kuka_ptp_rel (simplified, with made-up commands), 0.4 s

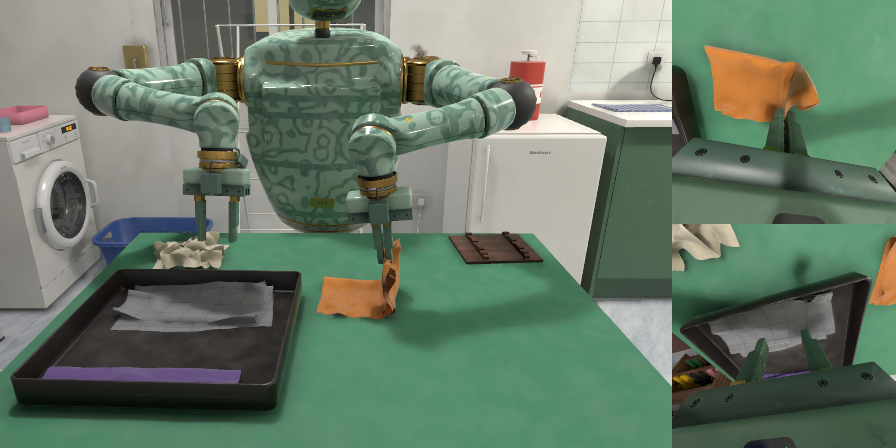R joints 101 40 -98 113 104 -96 104, 501 -158 127, 24 -2 -97, 1 100 -1, 46. L joints 97 30 -98 97 118 -106 98, 503 147 94, 0 12 -99, 5 99 12, 4. Torso joints 282. Base. Camera 1358 122 479, -93 -7 -36, -7 100 -1

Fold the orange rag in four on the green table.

R: PTP_REL {A1 -0.07, A2 1.30, A3 0.10, A4 0.40, A5 -0.09, A6 0.12, A7 -0.95}
L: PTP_REL {A1 -0.07, A2 -6.79, A3 -2.29, A4 -3.12, A5 -0.17, A6 -0.69, A7 4.28}
L: GRIP(1.6)
